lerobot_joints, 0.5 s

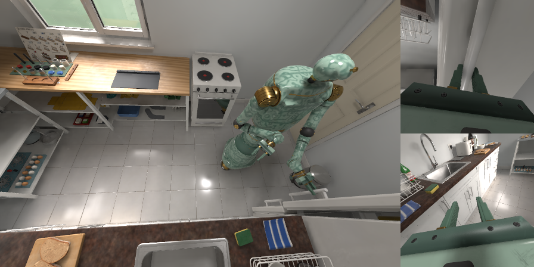R joints -5 14 -41 127 -16 -144 -51, 309 -278 224, 46 -84 -30, -87 -49 2, 42. L joints 27 -1 -48 59 -63 -65 -57, 599 86 153, 97 23 0, -23 97 0, 22. Torso joints 482. Base. Camera 538 -791 1081, -47 16 -87, 18 98 9
{"right_j1.pos": -5.3, "right_j2.pos": 13.5, "right_j3.pos": -41.2, "right_j4.pos": 126.8, "right_j5.pos": -16.0, "right_j6.pos": -144.4, "right_j7.pos": -51.4, "right_grip.pos": 38, "left_j1.pos": 27.2, "left_j2.pos": -1.1, "left_j3.pos": -47.8, "left_j4.pos": 59.1, "left_j5.pos": -62.8, "left_j6.pos": -65.0, "left_j7.pos": -57.5, "left_grip.pos": 20, "t1.pos": 482.5, "forward.pos": 0.0, "left.pos": 0.0, "turn_left.pos": 0.0}

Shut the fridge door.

{"right_j1.pos": -5.5, "right_j2.pos": 13.4, "right_j3.pos": -41.5, "right_j4.pos": 127.0, "right_j5.pos": -16.4, "right_j6.pos": -144.7, "right_j7.pos": -51.3, "right_grip.pos": 38, "left_j1.pos": 32.8, "left_j2.pos": -5.0, "left_j3.pos": -47.6, "left_j4.pos": 47.8, "left_j5.pos": -64.2, "left_j6.pos": -64.2, "left_j7.pos": -53.0, "left_grip.pos": 0, "t1.pos": 482.4, "forward.pos": 0.2, "left.pos": 0.0, "turn_left.pos": 0.0}
